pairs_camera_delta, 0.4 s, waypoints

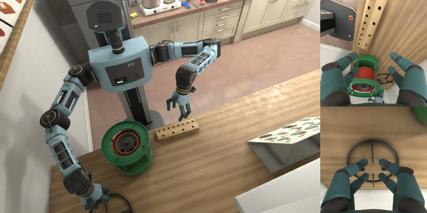R -270 427 747, 14 72 67, 93 -33 15, 22, tips 19 -19 131, 19 19 131, -19 19 131, -19 -19 131. L 85 29 831, -10 73 68, 61 59 -53, 69, tips 19 43 131, 19 -43 131, -19 -43 131, -19 43 131. Base. Camera 1650, -9 -62 -78

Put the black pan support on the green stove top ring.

R: position x=+5 y=+47 z=+49 rotation rx=-0.3 ry=-0.6 rz=-0.1 grip=+1 thumb thumb_x=+0 thumb_y=+0 thumb_z=+0 index index_x=+0 index_y=+0 index_z=+0 middle middle_x=+0 middle_y=+0 middle_z=+0 ring ring_x=+0 ring_y=+0 ring_z=+0 | L: position x=+0 y=+0 z=+0 rotation rx=+0.0 ry=+0.0 rz=+0.0 grip=+1 thumb thumb_x=+0 thumb_y=+0 thumb_z=+0 index index_x=+0 index_y=+0 index_z=+0 middle middle_x=+0 middle_y=+0 middle_z=+0 ring ring_x=+0 ring_y=+0 ring_z=+0 | base forward=+0 left=+0 turn_left=+0.0
